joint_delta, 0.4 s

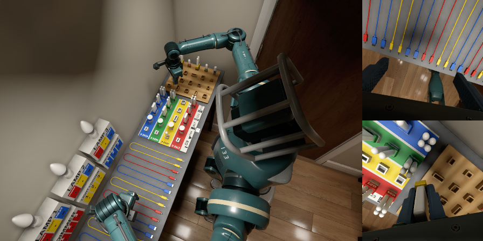R joints 96 71 -94 103 92 -91 -10, 433 -373 155, 0 0 -100, 67 -74 0, 17. L joints -26 126 29 114 118 -76 37, 394 314 234, 0 0 -100, 0 -100 0, 110. Torso joints 421. Base. Camera 169 322 1045, 16 -46 -87, -96 -27 -4

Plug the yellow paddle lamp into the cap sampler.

R497453520586512490453483 B500500500
